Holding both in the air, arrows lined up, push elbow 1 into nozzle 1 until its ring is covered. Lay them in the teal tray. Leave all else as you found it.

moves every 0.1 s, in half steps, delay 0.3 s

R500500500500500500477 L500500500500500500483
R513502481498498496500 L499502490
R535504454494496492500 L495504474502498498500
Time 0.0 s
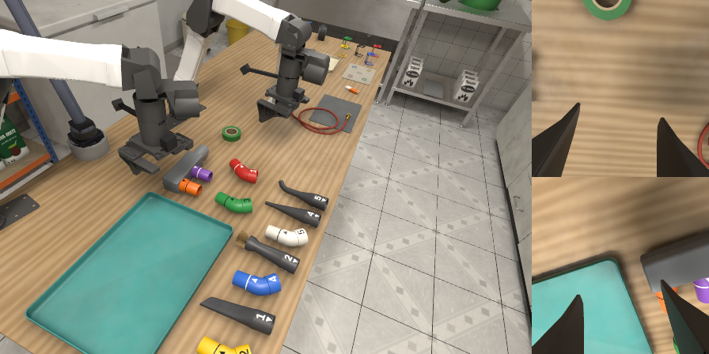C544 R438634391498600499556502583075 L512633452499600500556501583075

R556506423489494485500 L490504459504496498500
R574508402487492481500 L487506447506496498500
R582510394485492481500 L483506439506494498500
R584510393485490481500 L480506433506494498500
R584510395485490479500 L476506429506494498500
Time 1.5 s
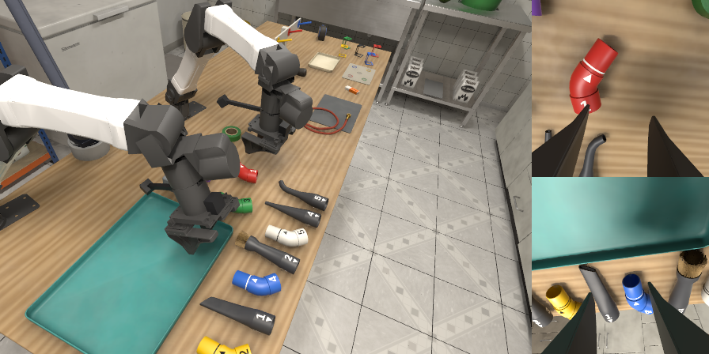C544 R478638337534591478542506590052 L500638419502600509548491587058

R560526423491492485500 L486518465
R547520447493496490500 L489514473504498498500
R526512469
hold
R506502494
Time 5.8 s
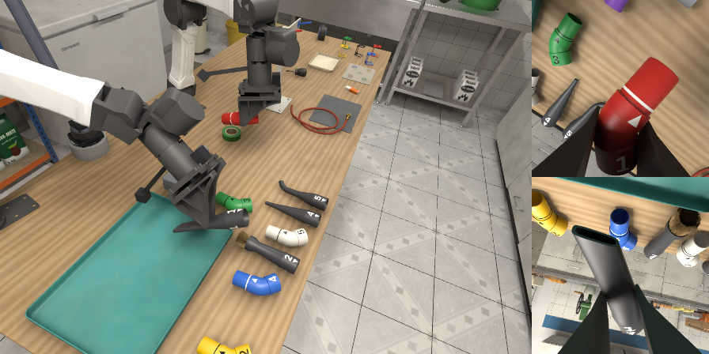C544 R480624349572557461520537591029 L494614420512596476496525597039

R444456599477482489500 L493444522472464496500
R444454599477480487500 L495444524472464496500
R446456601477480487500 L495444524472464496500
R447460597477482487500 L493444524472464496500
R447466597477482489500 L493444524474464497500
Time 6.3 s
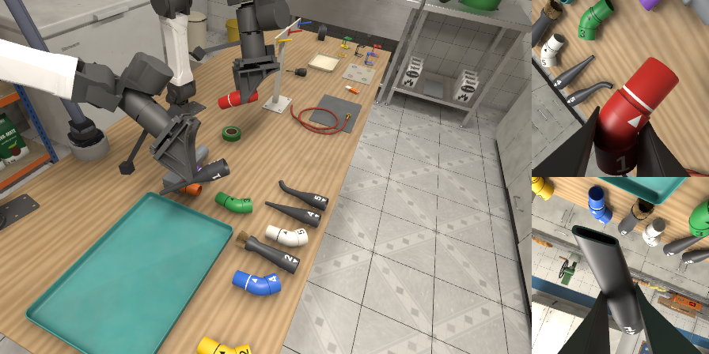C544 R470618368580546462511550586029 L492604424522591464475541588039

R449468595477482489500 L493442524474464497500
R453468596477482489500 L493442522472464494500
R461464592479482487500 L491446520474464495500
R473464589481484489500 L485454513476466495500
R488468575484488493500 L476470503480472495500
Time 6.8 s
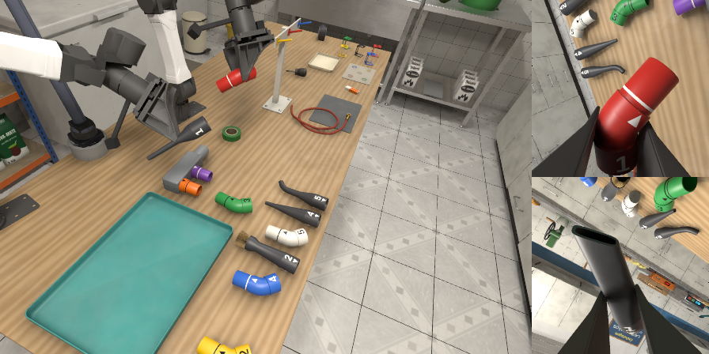C544 R459611390589533468503564577029 L491592430535582455454557569039

R503472562488492495500 L470490494484480497500
R506478540 L474500491
L486500493
L496498496498498498500
hold
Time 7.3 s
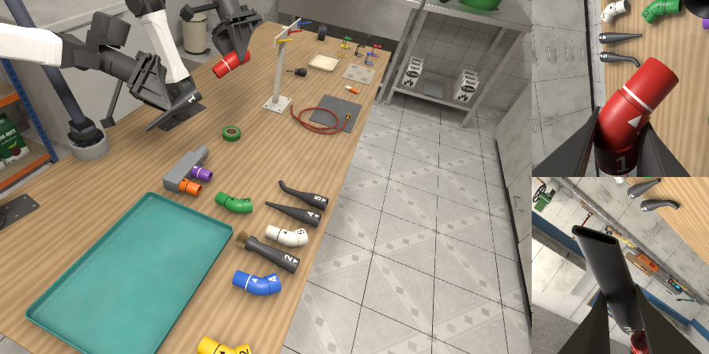C544 R454604407594524474499574567029 L487584432548574452443567547039

hold
L494504494494498500500
L489514489492496500500
L481520487492496500500
L479520483492496500500
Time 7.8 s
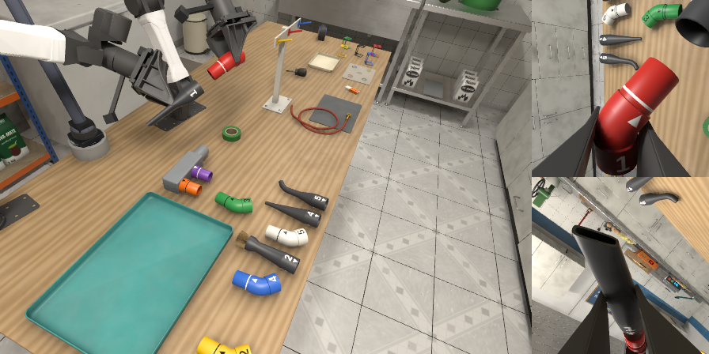C544 R454603410594523475499574567029 L485584431549573452442568545039

L479516483
L483512485
L489506489
hold
hold
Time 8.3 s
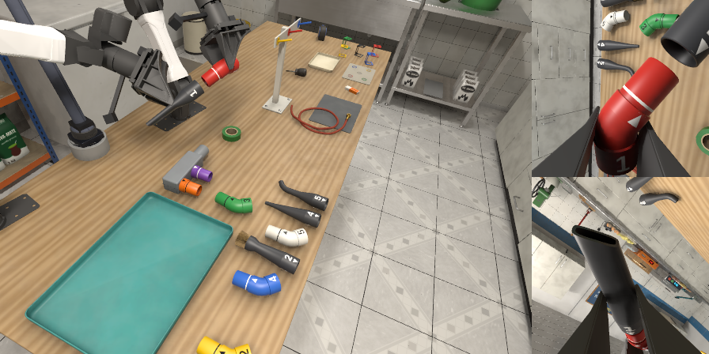C544 R454603410594523475499574567029 L481589428549571450441570540039

hold
L494500496496502500500
L490500491494504500500
L491502489494502500500
L493502490496500498500
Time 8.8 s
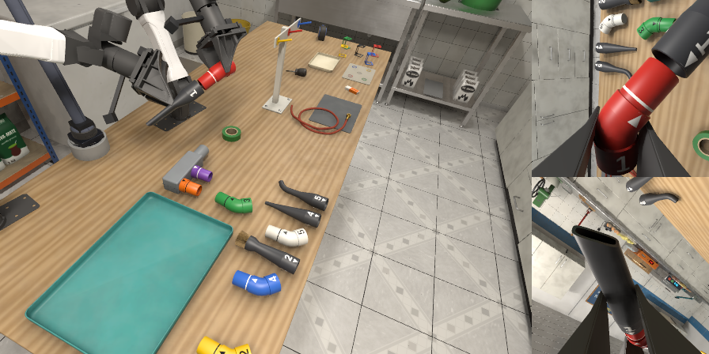C544 R454603410594523475499574567029 L480589427549571450441570540039

L491506489
R500494504500500498500 L487508489498500500500
R503488512506496496500 L475514487500506506500
R507482520510494493500 L465518484501510510500
R507482522510492493500 L469516488501510510500
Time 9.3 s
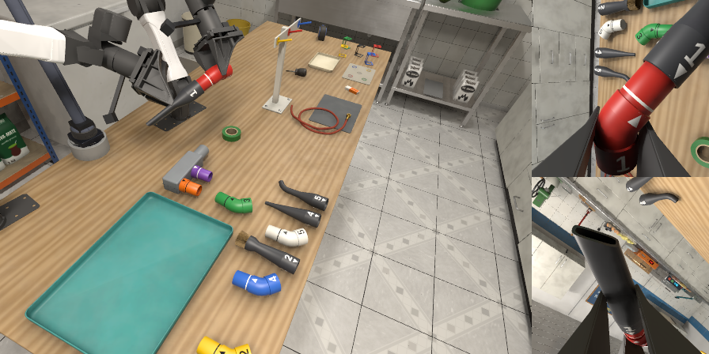C544 R454603410594523475499574567029 L478591425549570448441570540039

L470516490
R509482523512492493500
L472514490502512508500
hold
hold
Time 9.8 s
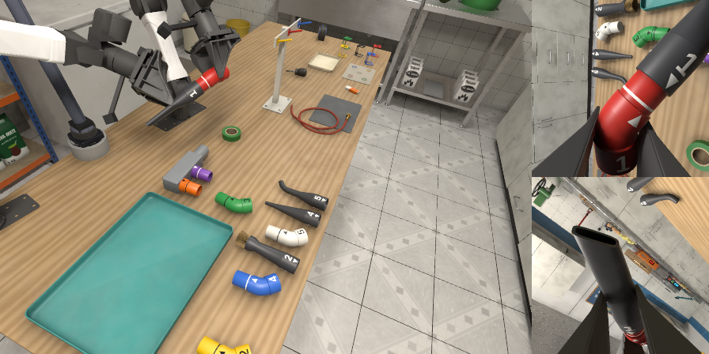C544 R454603410594523475499574567029 L476592424548571448440570540039

R514464539521488487500 L451526487505520520500
R519450555529484480500 L429538482508526529500
R524434569536480474500 L409548481512534537500
R529420584544474468500 L391556484514540545500
R535406596550470463500 L377558487515546551500
R540390610558464457500 L354562490517554557500
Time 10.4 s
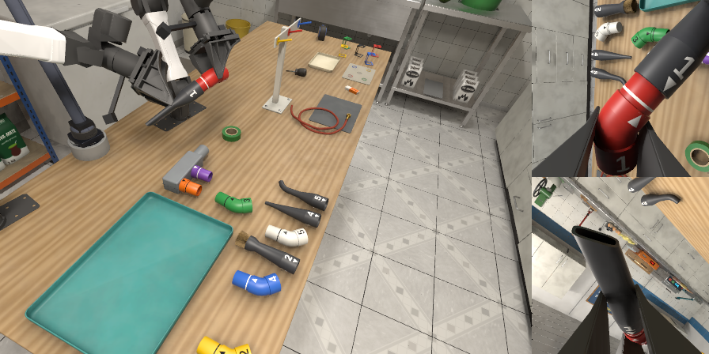C544 R454603410594523475500574567029 L474592423546572448439568541039

R541376622567458452500 L332572491518560565500
R545360635573452448500 L310580491522566575500
R546342647579446442500 L292584492523574583500
R545322657588440437500 L278588496523580587500
R546302653602438438500 L280590502514586581500
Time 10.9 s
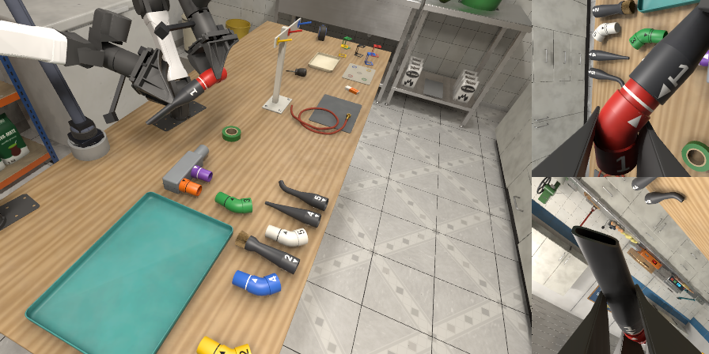C544 R455602410594521474501575566029 L473593422545574449437566541039

R546290645612438438500 L283594508506588572500
R544298647606440438500 L283592506512586577500
R544310647594446437500 L290580500522580581500
R545328635583452441500 L312570498524572575500
R543352621573458450500 L334564495518562565500
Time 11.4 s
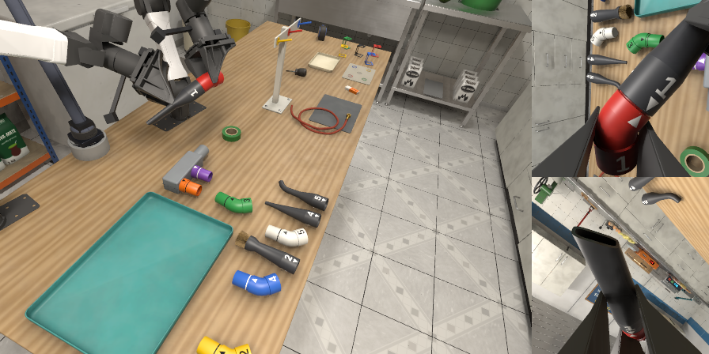C544 R455603411594523476499574567029 L471596421544572446440568542039

R542374607565462456500 L354558494513554557500
R539396592558468463500 L374552493511548547500
R534418578550474471500 L396546494508540538500
R529438562539480476500 L418540493506532530500
R524454545531486482500 L442532493505524522500
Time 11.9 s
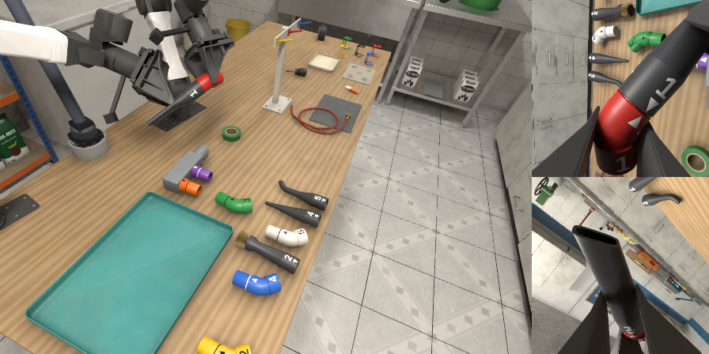C544 R454603410594522475500575566029 L472594421547571448440569541039

R516470529523492489500 L464518496503516512500
R509486513512496495500 L484504497500506504500
R502500498502502500500 L504490500496496496500
R493512484492506506500 L526474503493488488500
R486522469483510511500 L544460506491480481500
R484524467483510513500 L546456507489480479500
R486522469 L542458506489482481500
R491514481490506507500 L528470504491488485500
R496506494496502504500 L512482501494494492500
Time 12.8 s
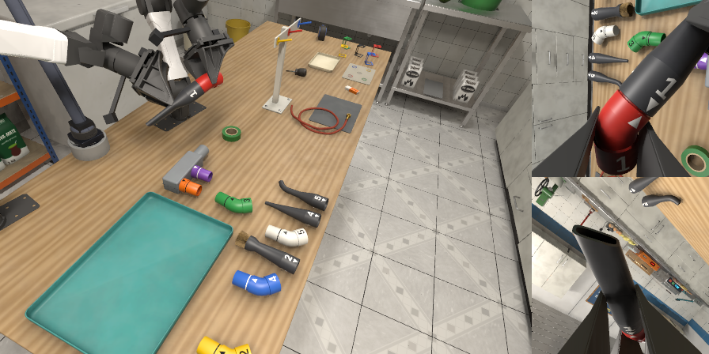C544 R454603409593523472501576565029 L473594422550570449440570539039

R502498502502498500500 L500492498496500496500
R506492508508496496500 L492500496500504500500
R505492512 L492502496500504502500
hold
hold
R508490508 L494502498500504500520
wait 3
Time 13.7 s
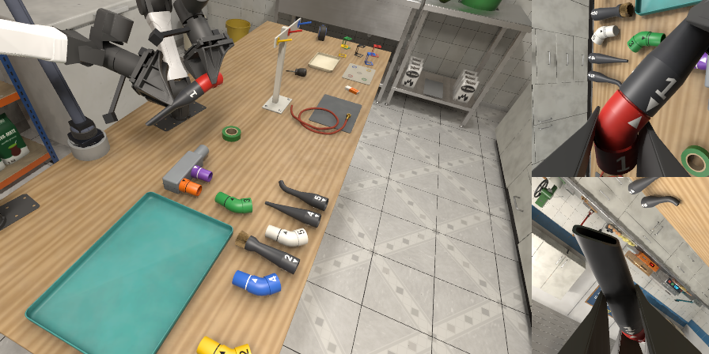C544 R454603409593524473500576566029 L472594421548571448441570540041

L494496500500502500516
L483472513498500500500
R506490502508498496500 L472446529496498498500
R505500476512496507500 L470430536496498498500
R501510444515494517500 L472436534
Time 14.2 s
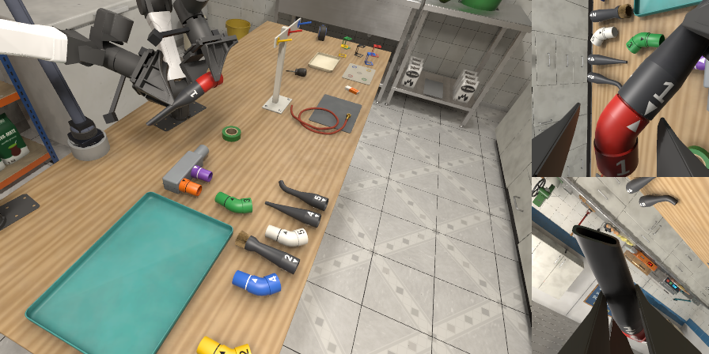C544 R454603410594524474499575566029 L472594421548571448441570541075

R497520414519492527500 L483458525
R496526400520488533500
R496532396520486537500 L496492506
R496536396520486537500
R498536394522486537500
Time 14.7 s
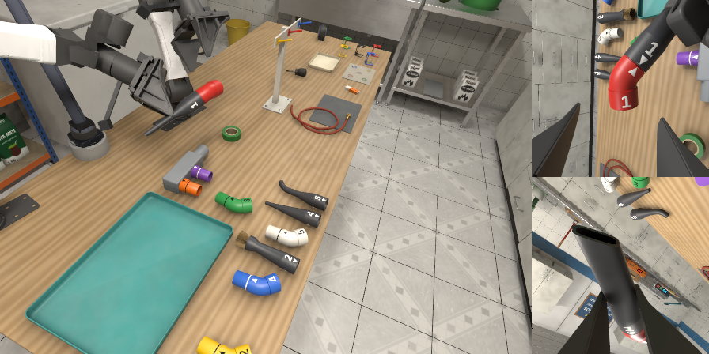C544 R455607398590539482485568572029 L467583427549570448441571539075

R498534392522486535500 L500496502
R496538390522488537500
R494540390522488537500
R496530392522488537500
R502522390522486535500
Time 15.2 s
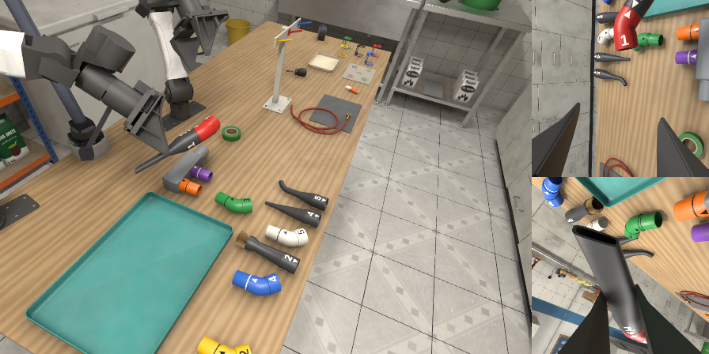C544 R455615377578563497462550578029 L466583427549570448441570540075

R504526392522486535500
R502540392520486535500
R502566396520488533500
R499588406518490529500
R498602428513492521500
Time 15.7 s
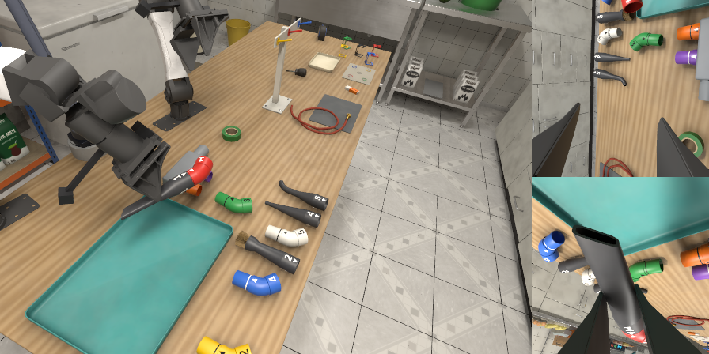C544 R454624352553583517442521579029 L466583427549570448441570540075

R497606454509496515500
R499596474
R501582488
R502562498502498500500
R502544502
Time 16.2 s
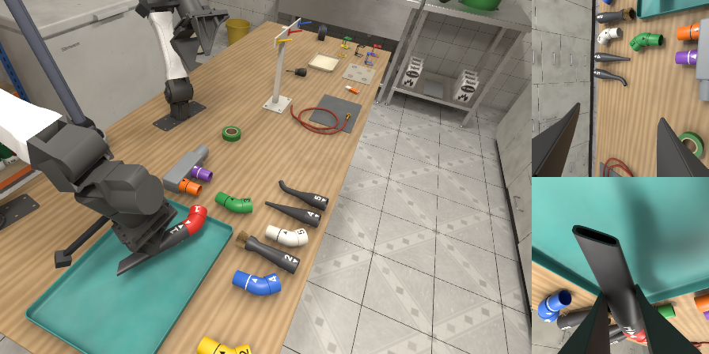C544 R453643338538588527436505577029 L466583427549570448441570540075

R502528500
hold
hold
hold
R502502500500500498520
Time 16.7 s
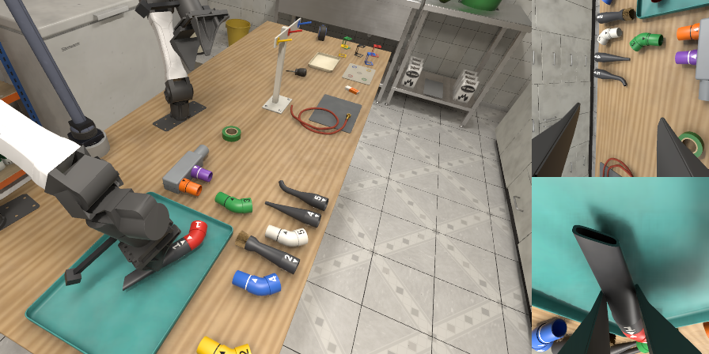C544 R453653337537589527436503576029 L466583427549570448441570540075

hold
R500502498
hold
R498482500502500500514
R494446498500500498500
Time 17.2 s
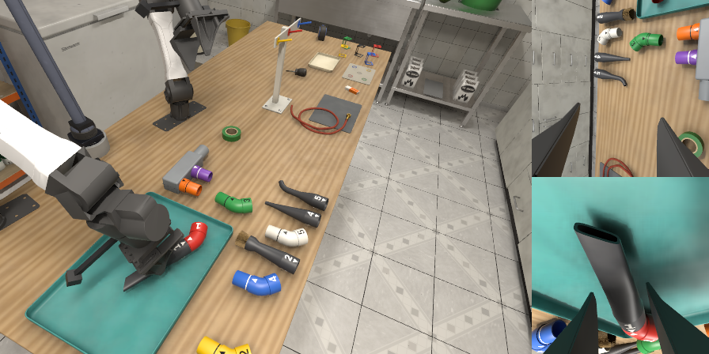C544 R453654337538588527436504576049 L466583427549570448441571540075

R490410493
R492386492
R492386492
R490402497
R488430499
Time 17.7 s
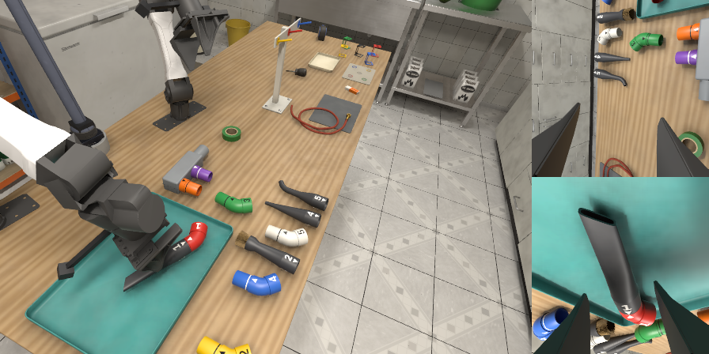C544 R452645336538589527436504576063 L466583427549570448441571540075

R492460502
R496480500
hold
hold
hold
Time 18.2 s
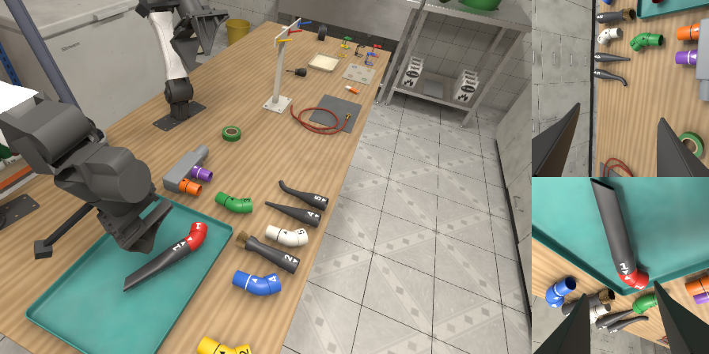C544 R450630336538589527436504576063 L466583427549570448441571540075

hold
hold
hold
hold
hold
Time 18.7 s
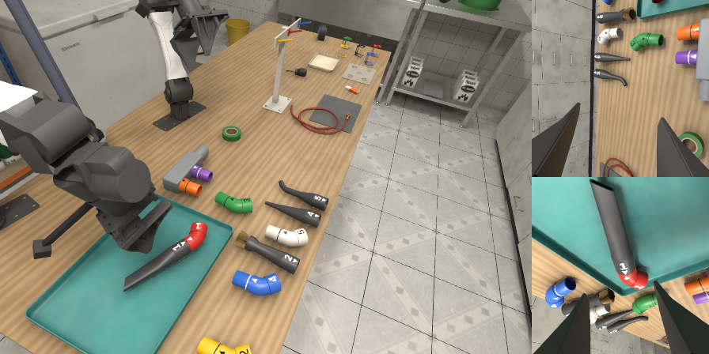C544 R450630336538589527436504577063 L466583427549570448441571540075

hold
hold
hold
hold
hold
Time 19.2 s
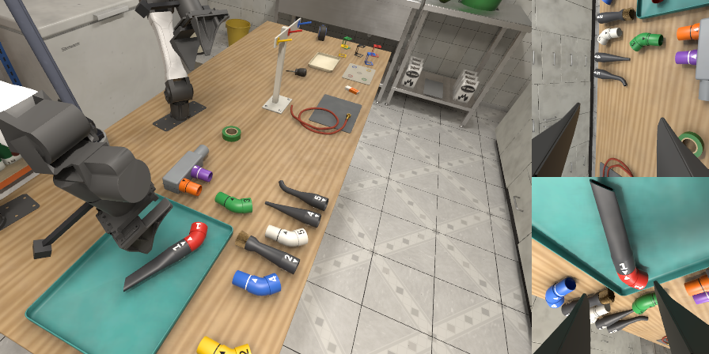C544 R450630336538589527436504577063 L466583427549570448441571540075

done
